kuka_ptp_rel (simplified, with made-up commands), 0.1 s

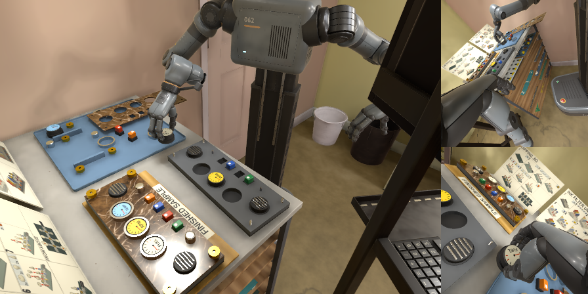R joints -3 46 -26 136 10 -84 54, 462 -226 972, 0 -1 -100, 99 -14 0, 42, tips 16 16 124, 26 75 125, 6 75 124, -14 42 56. L joints -56 34 50 143 100 -89 -65, 201 400 1002, 0 0 -100, -50 87 0, 96, tips 17 13 122, 29 -106 123, 6 -107 125, -18 -107 121. Torso joints 737. Base. Camera 1136 294 1533, -73 -33 -60, -43 90 1

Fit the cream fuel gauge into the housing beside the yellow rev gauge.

R: PTP_REL {A1 2.34, A2 0.44, A3 -1.30, A4 -0.97, A5 3.33, A6 2.74, A7 -4.79}
R: GRIP(27.8)
